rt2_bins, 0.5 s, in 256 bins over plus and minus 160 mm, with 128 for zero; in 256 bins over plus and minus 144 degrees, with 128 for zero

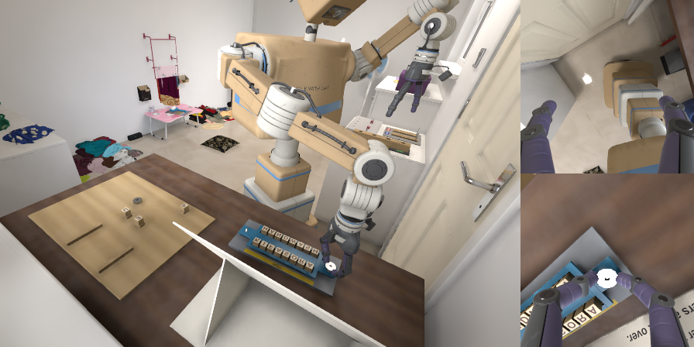R 492 -224 781, 0 0 -100, 98 -22 0, 20, tips 0 -19 145, 0 18 146. L 309 202 1089, 0 0 -100, 0 -100 0, 126, tips 0 75 146, 0 -74 147. Base. Camera 693 -632 1292, -68 50 -54, 54 84 10

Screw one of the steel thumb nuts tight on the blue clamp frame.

0 128 128 132 128 128 139 198 128 107 136 128 159 142 128 128 128 128 128 128 0 128 128 128 128 128 128 128 128 128
